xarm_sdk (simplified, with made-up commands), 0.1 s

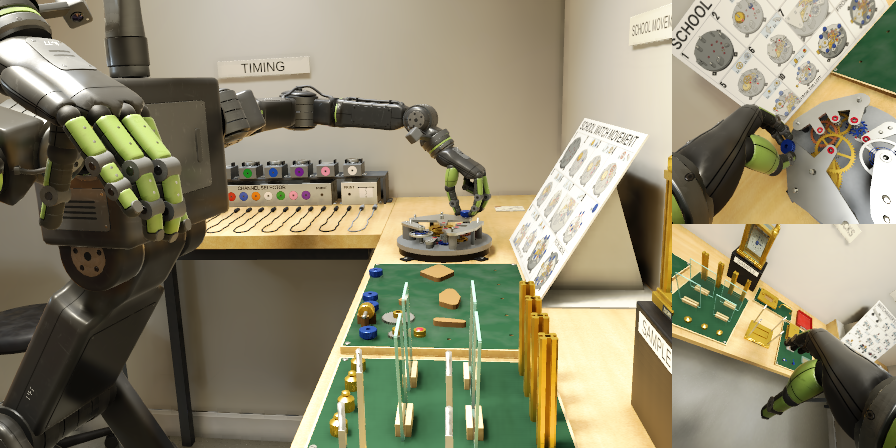R 349 -457 255, 0 0 -100, 100 0 0, 96, tips 15 -12 123, 21 106 124, 4 106 125, -13 107 122, -28 104 102. L 458 514 67, -1 0 -100, -100 9 1, 17, tips 15 -31 124, 24 -62 126, 6 -63 125, -10 -43 56, -22 -42 51. Base. Camera 684 -835 344, -36 91 -21, 93 35 -5
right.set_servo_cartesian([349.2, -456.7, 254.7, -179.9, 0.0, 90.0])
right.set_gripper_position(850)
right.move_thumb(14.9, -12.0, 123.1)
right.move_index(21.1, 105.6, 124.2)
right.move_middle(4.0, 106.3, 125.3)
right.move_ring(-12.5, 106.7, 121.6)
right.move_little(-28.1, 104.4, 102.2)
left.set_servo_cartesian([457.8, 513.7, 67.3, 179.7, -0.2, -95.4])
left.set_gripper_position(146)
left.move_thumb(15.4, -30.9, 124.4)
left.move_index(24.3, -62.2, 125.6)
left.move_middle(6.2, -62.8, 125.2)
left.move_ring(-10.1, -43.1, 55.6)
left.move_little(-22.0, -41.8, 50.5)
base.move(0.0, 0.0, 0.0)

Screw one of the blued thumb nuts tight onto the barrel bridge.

right.set_servo_cartesian([349.3, -456.7, 254.6, -179.9, -0.1, 90.0])
left.set_servo_cartesian([457.5, 514.4, 67.5, 180.2, 0.2, -113.4])
left.set_gripper_position(14)
left.move_thumb(15.4, -41.3, 121.7)
left.move_index(22.6, -57.9, 123.9)
left.move_middle(6.1, -57.7, 123.4)
left.move_ring(-10.2, -43.4, 55.5)
left.move_little(-21.6, -41.9, 50.4)
base.move(-0.1, 0.1, 0.0)
